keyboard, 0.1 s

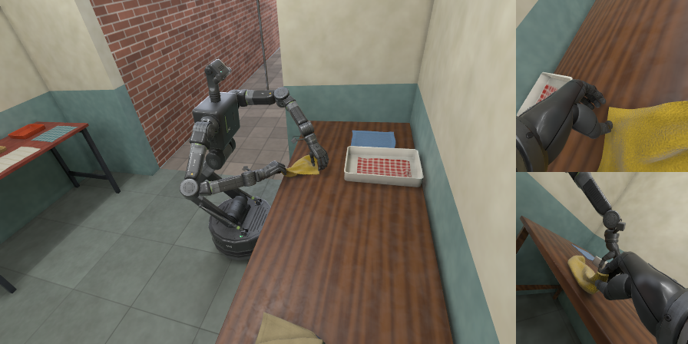R 10 929 1279, 61 71 37, 63 -71 32, 0, tips 19 47 122, 20 59 127, 4 51 123, -12 48 122, -28 51 109. L 211 941 1307, 0 100 1, -50 -1 86, 39, tips 15 -20 124, 21 -73 125, 4 -74 125, -13 -75 122, -27 -77 109. Base. Camera 986, -8 58 81, 99 13 0

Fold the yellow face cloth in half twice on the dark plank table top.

L> a2 f1 s1 e1 x1
